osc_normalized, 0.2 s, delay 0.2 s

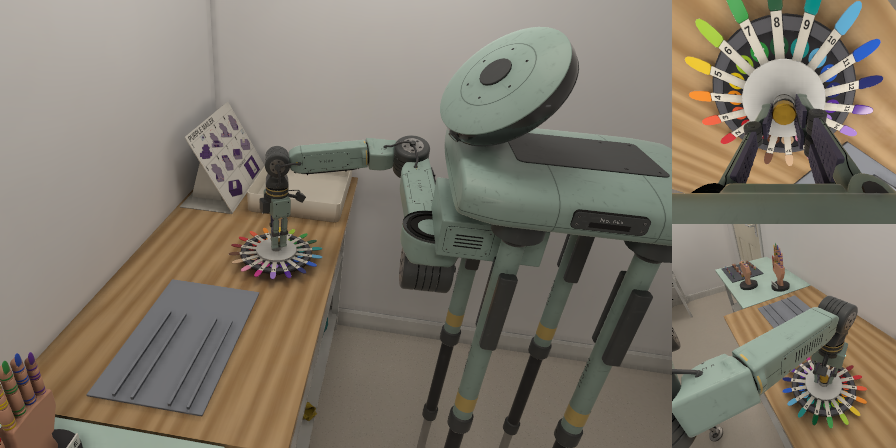R 630 -288 76, 0 0 -100, -55 83 0, 28. Base. Camera 358 928 853, 7 -86 -50, -99 -12 7

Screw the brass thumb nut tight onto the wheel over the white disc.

[-0.001, 0.000, 0.006, 0.000, 0.001, 0.178, 0.36, 0.000, 0.000, 0.000]
